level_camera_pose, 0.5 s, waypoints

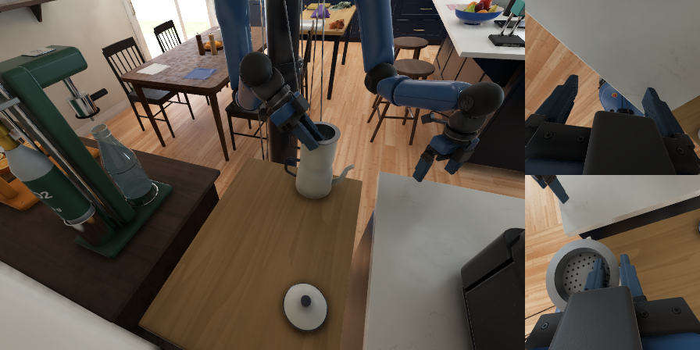R 107 369 486, 61 72 -33, -48 1 -88, 23. L 462 503 486, 0 100 0, -97 0 -22, 94. Base. Camera 582, -5 70 71, 100 7 0
R527592371561572467452501412023 L615626372500600500403500478094 B500500500

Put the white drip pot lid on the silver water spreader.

R527588371561572467452501412032
